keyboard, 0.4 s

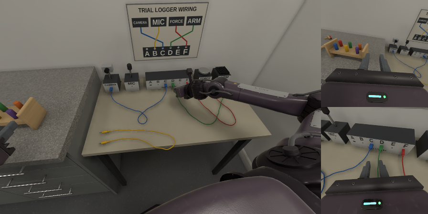R 98 505 591, -35 60 72, 90 0 44, 24. L -435 318 211, -24 23 94, 97 -1 25, 29. Base. Head -26 48. Camera 595, 0 74 67, 100 0 0

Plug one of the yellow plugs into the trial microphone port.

R> a69 f3 s44 q16 j1
